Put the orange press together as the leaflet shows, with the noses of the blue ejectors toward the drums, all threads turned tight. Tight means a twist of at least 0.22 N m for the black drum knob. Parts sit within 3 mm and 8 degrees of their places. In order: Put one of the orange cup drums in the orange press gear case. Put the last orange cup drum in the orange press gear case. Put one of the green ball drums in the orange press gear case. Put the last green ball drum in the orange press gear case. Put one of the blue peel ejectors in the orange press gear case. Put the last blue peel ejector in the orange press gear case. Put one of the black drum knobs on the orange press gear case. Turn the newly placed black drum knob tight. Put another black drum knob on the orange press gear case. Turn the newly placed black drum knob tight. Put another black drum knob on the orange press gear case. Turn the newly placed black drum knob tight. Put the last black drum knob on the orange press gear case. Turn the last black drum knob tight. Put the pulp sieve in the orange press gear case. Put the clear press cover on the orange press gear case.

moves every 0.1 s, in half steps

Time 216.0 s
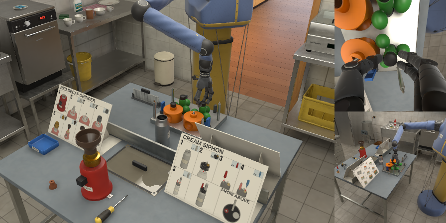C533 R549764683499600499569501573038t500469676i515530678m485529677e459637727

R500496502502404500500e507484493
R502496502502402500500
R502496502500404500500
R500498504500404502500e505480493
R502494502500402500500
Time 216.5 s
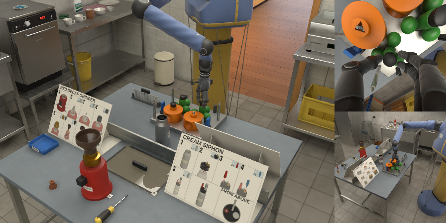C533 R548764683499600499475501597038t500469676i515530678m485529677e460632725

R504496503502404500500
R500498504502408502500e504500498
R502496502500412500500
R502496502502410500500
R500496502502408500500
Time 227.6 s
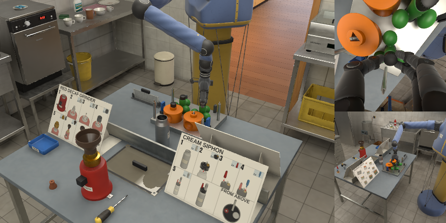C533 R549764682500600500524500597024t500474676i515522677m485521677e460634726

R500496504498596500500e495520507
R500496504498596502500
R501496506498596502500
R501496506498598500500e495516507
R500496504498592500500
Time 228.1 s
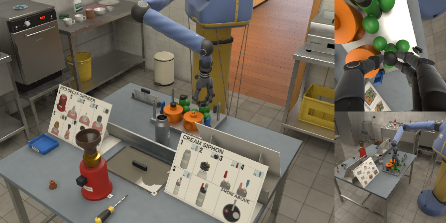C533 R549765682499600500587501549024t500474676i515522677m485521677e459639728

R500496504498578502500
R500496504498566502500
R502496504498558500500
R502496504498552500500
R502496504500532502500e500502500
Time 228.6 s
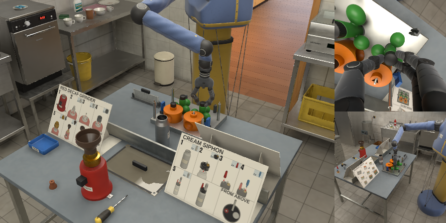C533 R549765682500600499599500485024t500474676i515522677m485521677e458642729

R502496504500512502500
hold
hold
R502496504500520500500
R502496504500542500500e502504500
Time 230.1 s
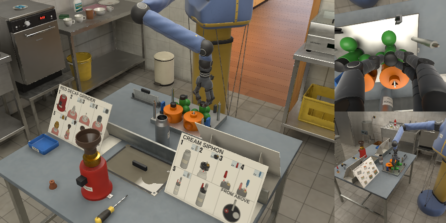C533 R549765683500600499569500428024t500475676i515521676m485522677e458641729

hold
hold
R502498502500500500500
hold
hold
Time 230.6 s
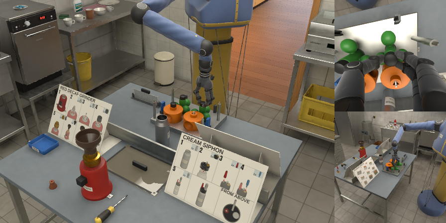C533 R549765683500600499566500425024t500475676i515520676m485522677e458642729

hold
R500496502500504502500t500518493i500492497m500486495
R500494502500506502500t500507498i500496499m500494498
Rt500499500i500501500m500501500
Rt500498500i500502500m500501500
R500494500t500497500i500503500m500503500
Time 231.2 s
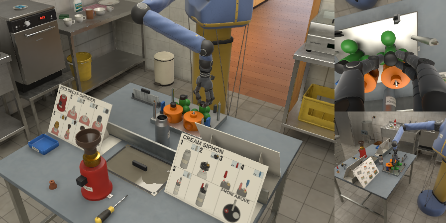C533 R549764683499600499565500424028t500472676i515523677m485524677e458642728

R502490502t500497500i500503500m500503500
R502472502t500489500i500513500m500511500e498474496
R498454502t500488500i500516500m500513500e495454495
R480442502500498500500i500513501e477452509
R452440504500496500500i500506501m500506501e457464527
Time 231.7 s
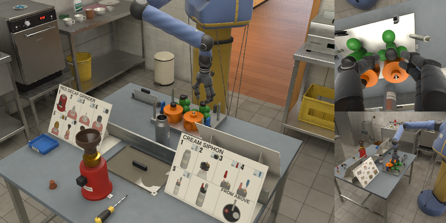C533 R547756682499600499565500424054t500460676i515538677m485537677e456634729

R418442504502494500500e437468546
R392452503502492500500e427470559
R379460502500492500500e422474570
R379464502500494500500e430478569
R377466503502494500500e434480570
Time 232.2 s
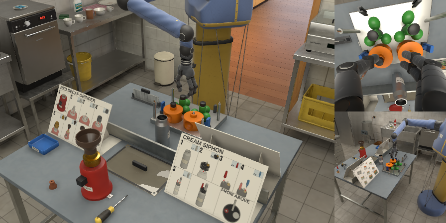C533 R518744682500600499569499428058t500459676i515539678m485539678e436625745

R377468503502492502500e438484572
R377470503500492502500e442486573
R375472501500494500500e446486573
R373482503500494500500e455490564
R373494503500492502500
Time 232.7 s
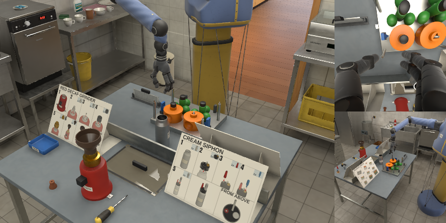C533 R483738682500600500574500433058t500459676i515539678m485539678e421621766

R375506501500492502500
R375520503500492502500
R379532502498494502500
R381542502498494502500
R383550502500492502500
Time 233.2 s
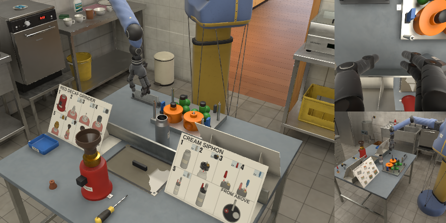C533 R449745682500600500579500439058t500459676i515539678m485539678e414622778

R386556504500492500500e495510511
R387556502498492500500e499506506
R387554502496494502500
R388556504498494502500
R390558503498492502500
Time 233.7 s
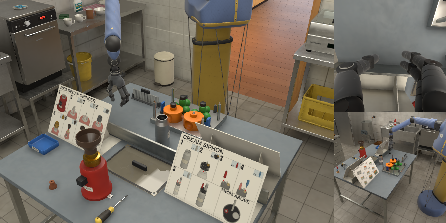C533 R418761681500600501583500444058t500459676i515539678m485539678e413625779

R396558503498492502500
R407558501498494502500
R428554501498494502500
R446550503
R472540503498498502500
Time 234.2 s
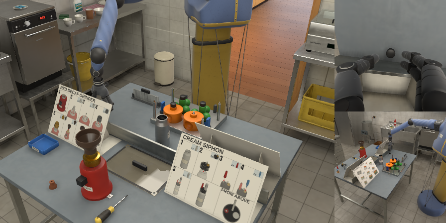C533 R394778681501600501586500449058t500459676i515539678m485539678e417632773

R490528503
R502512502
R504502502498500502500
hold
hold
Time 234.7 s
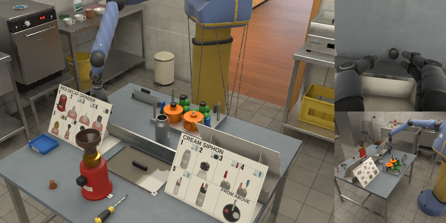C533 R393782681500600500586501450058t500459676i515539678m485539678e418635772

hold
hold
R507510495t500504501i500495500m500494500
R513526488
R511538491t500504500i500495500m500494500
R505540495t500505500i500495500m500494500
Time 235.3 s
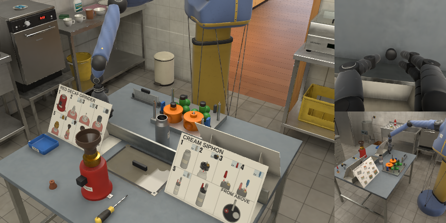C533 R394788679500600500586500450049t500462677i515535678m485534678e421638768

R502536500t500506500i500495500m500494500
R502526504i500495500m500494500
R502510504t500505500i500495500m500494500
Rt500505500i500495500m500494500
Rt500505500i500495500m500494500
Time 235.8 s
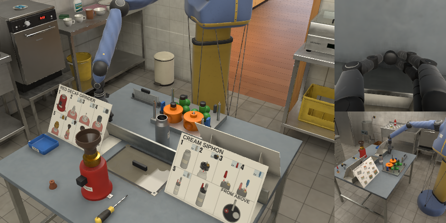C533 R395795678500600500586500450034t500470677i515528678m485525678e423642765

Rt500505500i500495500m500494500
Rt500501500i500495500m500499500
Ri500495500
Rt500505498i500498499m500495498
Rt500514495i500493497m500489496
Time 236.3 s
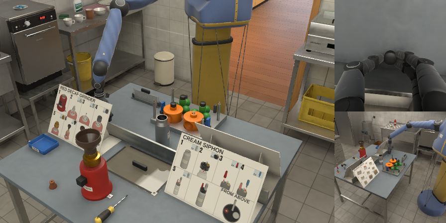C533 R395795678500600500586500450029t500472677i515523678m485523679e424642765

Rt500519494i500490496m500485495
Rt500517494i500489496
R502492504500498498500
R502474504500494498500t500515495
R508450503500486500500
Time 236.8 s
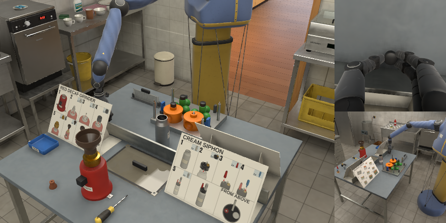C533 R395793679500600500588500452025t500475676i515523678m485522678e423641766

R532430500500464500500
R556424499500444500500t500516494i500488496m500485495e489452505
R572426495500434500500t500518493i500487495m500483494e492458501
R584430494502430500500t500521492i500485494m500481493
R590436493502430500500i500484494
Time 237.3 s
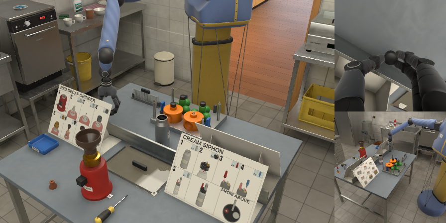C533 R409774677500600499600500500025t500475676i515522677m485522678e417628772

R588440493502432500500
R588438495502432498500
R588438495502430498500
R588438493502432500500e508480485
R590438493502432500500e511478478
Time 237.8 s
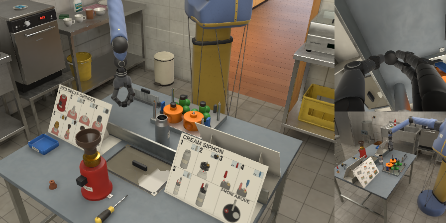C533 R430760676499600499583501555025t500475676i515522677m485522678e416622773

R590436493502430500500e511480476
R590438493502430498500e513480474
R590442493502432498500e517482472
R594446493502432500500e520482465
R598460492502432500500e527484456
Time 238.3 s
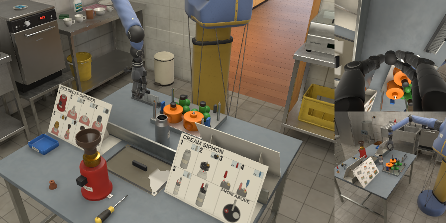C533 R457742673499600499526501597025t500475676i515522677m485522678e419616768

R602470492502432500500
R604482491502432500500
R606498493502432500500
R606508493502432498500
R606512493500430498500e545496442
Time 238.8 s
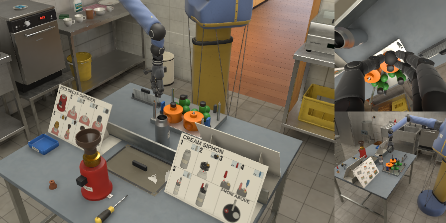C533 R485740671499600500462500592025t500475676i515522677m485522678e428614755

R604512491500432500500e549494440
R606512491500432500500e555494437
R606514493500432500500
R604514493500432498500
R602516494502432498500
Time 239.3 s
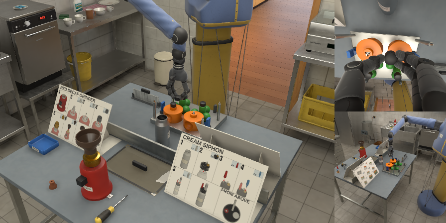C533 R513745668499600500413499550025t500475676i515522677m485522678e443612738

R598518492500434500500
R586528494500438500500e562506448
R566536498500448498500e554508459
R540532499500466498500e531514476
R516526502500482500500e516516486
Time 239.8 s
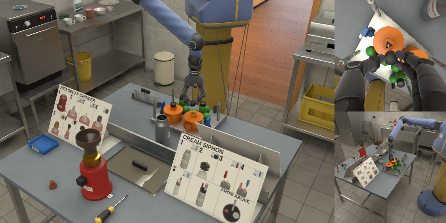C533 R533753667499600500400499501025t500475676i515522677m485522678e459613726

R502514504500492500500t500519493i500486496m500483494
Rt500515495i500490497m500486495
R500498504498500498500
R502496502
hold
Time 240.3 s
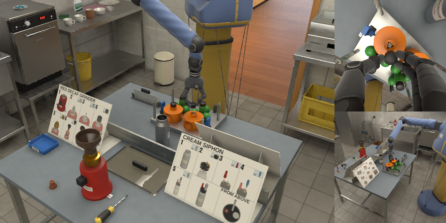C533 R533756667500600500400500497025t500475676i515523678m485522678e459614725

hold
R502498498
R503500494
R503502494
R503502494
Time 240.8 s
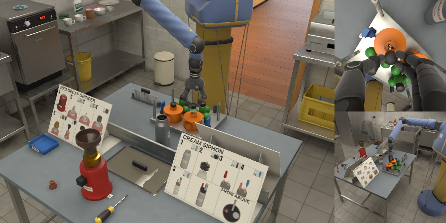C533 R533756665500600500400500498025t500475676i515523678m485522678e460615725

R503502494
R503502494
R503502492
R503500492
R503500492
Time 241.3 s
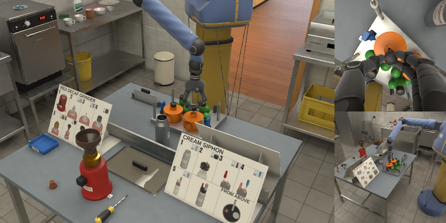C533 R534758662500600500400500498025t500475676i515523678m485522678e462616723

R503502494
R503502494
R503504496
R502506500
R502508502
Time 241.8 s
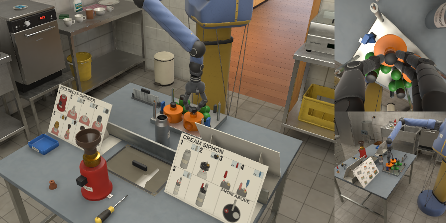C533 R534760660500600500400500498025t500475676i515523678m485522678e463617722

R502508504
R502508504
R500508502
R500508502
R502496502i500489496
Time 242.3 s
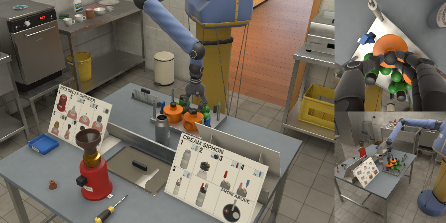C533 R534763661500600500400500498025t500474676i515522677m485522678e464619722

Rt500517494i500488496m500484495
hold
hold
hold
hold
R502496502500542500500t500518493i500487495m500483494
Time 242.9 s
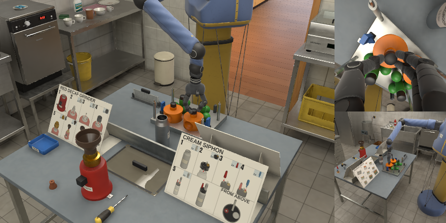C533 R534762661500600500400500498025t500474676i515522677m485522678e464619722

R502496502500586500500t500519493i500486495
R500496502498602500500i500487495
R500496502498600500500t500518494i500487496m500484494e496526502
R502496502498598500500
R502496504498598500500
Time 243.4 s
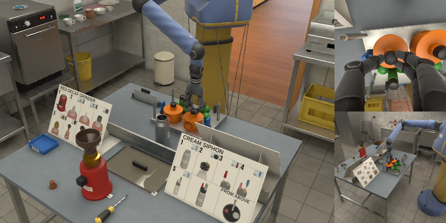C533 R534762660500600500434500575025t500475676i515522677m485522678e461625724

R502496502500596500500t500516494i500488496m500485495
R502498504500596500500i500489496
R502498504498596500500e500522502
R502496504498596500500m500486495
R502496504498596500500
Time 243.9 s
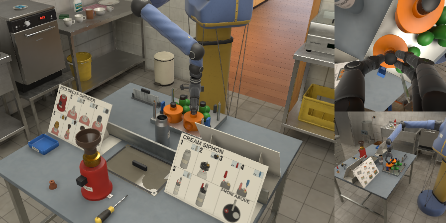C533 R534762660500600500520500598025t500474676i515522677m485522678e459631726

R502498504500596500500
R502496504500596500500
R502496504498596500500e500518502
R504498503498594502500
R504496503500596500500
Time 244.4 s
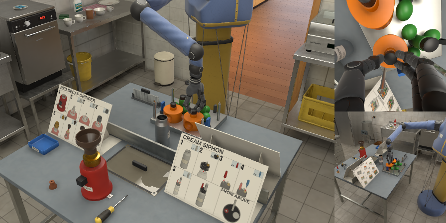C533 R534763660499600500589501545025t500474676i515522677m485521678e458637728

R502496502500596500500
R502498502498596500500t500519493m500486495
R502496504498596500500e502518502
R502496504498596500500
R504498502500596500500
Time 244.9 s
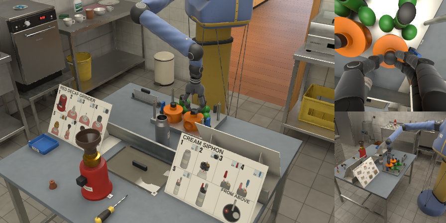C533 R534763661500600500591500458025t500474676i515521677m485521678e457642729

R504496502500596500500
R504496502498596500500e502516502
R502496502498596500500
R504496502498596500500
R502498502500596500500
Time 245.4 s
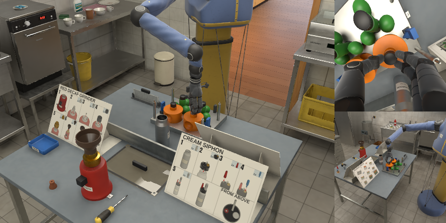C533 R534763661500600500522500402025t500474676i515521677m485521678e457647731

R502496502500594500500e504516502
R504496502498570502500
R504498502498532502500
R502496502500508500500
R502496502
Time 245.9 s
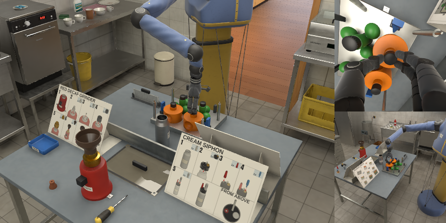C533 R534763661499600500472500404025t500474676i515521677m485521678e457649731

Rt500518494
Rt500509497i500495498m500493498
R502496502500498500500t500499500i500501500m500501500e502490496
R502496502500494500500t500498500i500502500m500502500e505484491
R502498502500486500500t500497500i500503500m500503500e505482491
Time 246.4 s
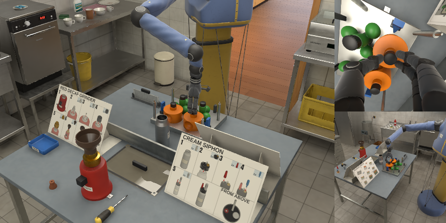C533 R534763661500600500475500403029t500471677i515523677m485523678e457647731

R502498502500462500500t500497500i500504500m500503500
R502496504500430500500t500497500m500504500
R500496504500408500500e505482491
R500496502500404500500t500500499i500503501m500504500
R500496502502404500500t500501500
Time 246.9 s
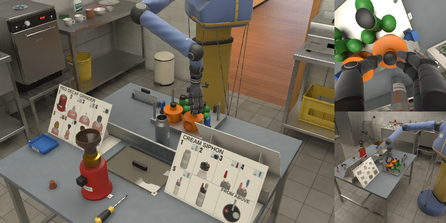C533 R534763661499600500545500411037t500469676i515528678m485528678e457642729

R500496504502404500500
R502496502502402500500i500502500e507482491
R502498502500404500500m500501500
R502494502500404500500t500499500
R500496504502404500500e505482493
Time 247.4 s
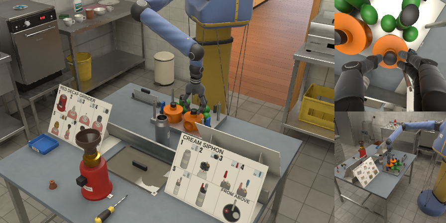C533 R534763661499600500598501482038t500469677i515530678m485530678e458638728

R502496502502404500500
R502496502500404500500
R500496502500404500500e505482493
R500496502500404500500
R502496504502408500500
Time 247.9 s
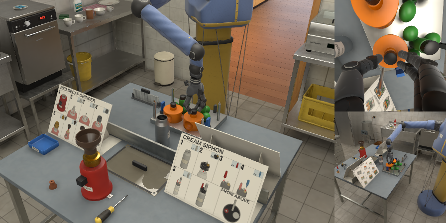C533 R534763660499600500575501566039t500468677i515530678m485530678e459632726

R502496504502412500500
R502496502500414500500
R502496502500408500500
R502496504502406500500
R502498504502404500500
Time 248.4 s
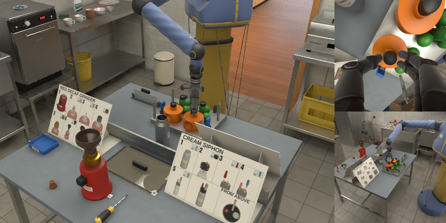C533 R534763661499600500498499600039t500468677i515530678m485530678e461628725

R502496502500404498500
R500496502500404500500e509478493
R500496502500404500500
R502496502500404500500
R502498504502402500500e515478490
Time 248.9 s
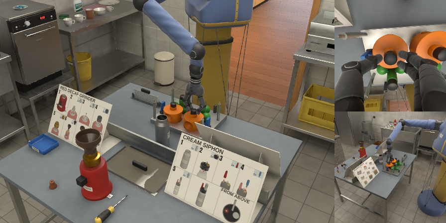C533 R534763661499600500420499559039t500468677i515530678m485530678e463622723

R502496502502400500500
R502494502500400500500
R500496504500400500500
R500496504502400500500e517472488
R500496502502402500500
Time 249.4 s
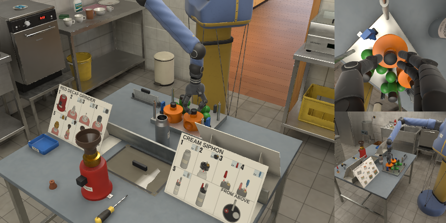C533 R534763661499600500405499469039t500468677i515530678m485530678e467614720

R502496502500428500500
R502496502500470500500
hold
hold
Rt500502500i500499500m500498500
Rt500505500i500496500m500494500
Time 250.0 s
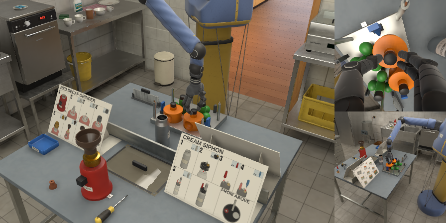C533 R534763660499600500414499449039t500468677i515530678m485530678e468611719

hold
R502498504500502500500t500505500i500496500m500494500
Rt500499500i500496500m500495500
R500496502500508500500t500499500i500496500m500499500
R500496502498544500500i500496501
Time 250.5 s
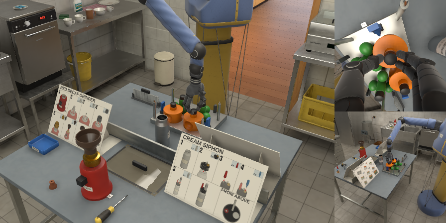C533 R534763661499600500413500450030t500472677i515525678m485524679e468612720

R502498504498582500500t500505499i500499500m500496499
R502498504500600500500t500512497i500495498m500491497e491530505
R502498502500602500500t500518494i500490495m500486495
R502496502498600500500t500521492i500485494m500483494
R500496502498598502500t500519493i500486495
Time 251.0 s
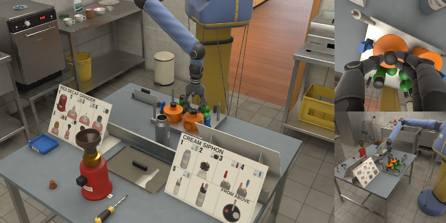C533 R534763661500600500404500527025t500474676i515522677m485522678e464619722

R500496504498596502500
R502496504498596500500i500487496e496526502
R502496504498598500500t500518494
R502496504500598500500i500488496m500485495
R502496504500596500500t500517494
